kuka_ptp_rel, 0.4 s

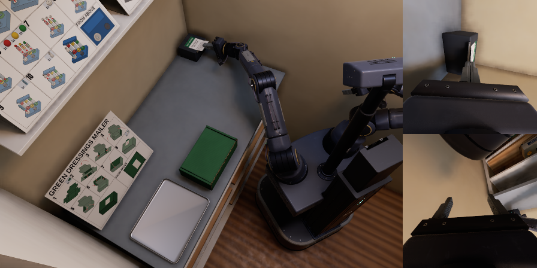R joints -45 -51 10 134 -31 88 44, 193 -234 158, 57 0 -82, 0 100 0, 84. L joints -21 68 -23 48 -88 42 14, 821 206 85, 81 53 -25, 21 15 97, 0. Torso joints 338. Base. Camera -350 648 1364, 47 -13 -87, -42 -90 -9

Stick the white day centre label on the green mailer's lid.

R: PTP_REL {A1 0.00, A2 -0.04, A3 0.06, A4 0.03, A5 0.03, A6 0.03, A7 0.02}
L: PTP_REL {A1 1.06, A2 -1.76, A3 2.51, A4 -4.92, A5 4.11, A6 0.93, A7 -9.06}
